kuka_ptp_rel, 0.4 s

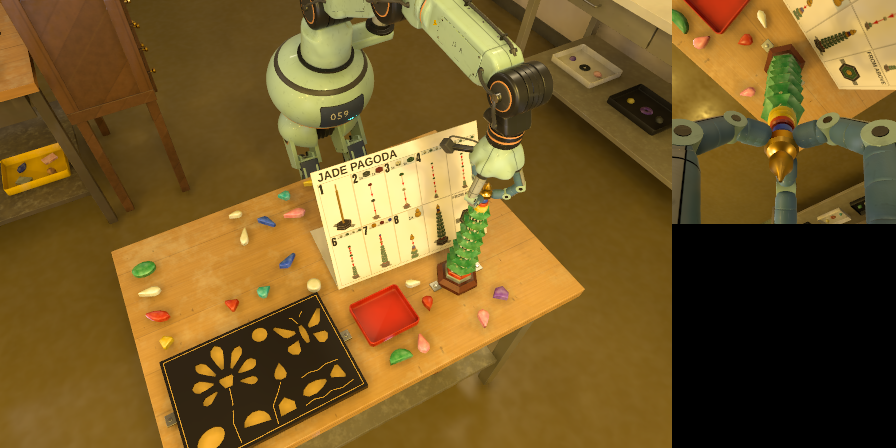R joints 0 48 39 0 83 -108, 657 3 302, 1 0 -100, -32 95 0, 21, tips 0 -20 131, 15 8 131, -15 11 132. Torso joints 270. Base. Camera 1085 -526 1029, -55 26 -79, 45 89 -2

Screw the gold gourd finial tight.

PTP_REL {A1 0.01, A2 -0.39, A3 0.68, A4 0.07, A5 -0.47, A6 45.21}
GRIP(6.1)
